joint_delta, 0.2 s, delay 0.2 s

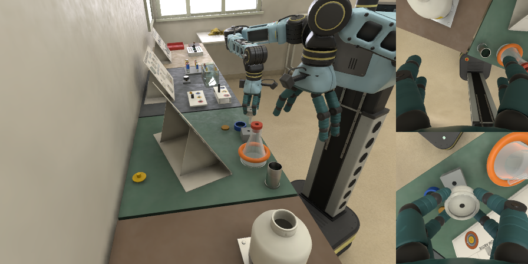R joints 75 58 -84 132 80 -90 34, 352 -170 164, 0 0 -100, 78 63 1, 30, tips 19 -22 129, 19 23 130, -19 24 130, -19 -24 130. L joints 92 38 -71 88 -89 111 -40, 508 186 334, 0 0 -100, 0 -100 0, 112, tips 19 66 131, 19 -66 131, -19 -66 131, -19 66 131. Torso joints 720. Base. Camera 931 478 613, -38 -75 -54, -88 48 -6

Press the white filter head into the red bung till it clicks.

R611330555371622408543485t499524489i500461478m500459477r500540478 L501500501500501501501500 T499 B500500500
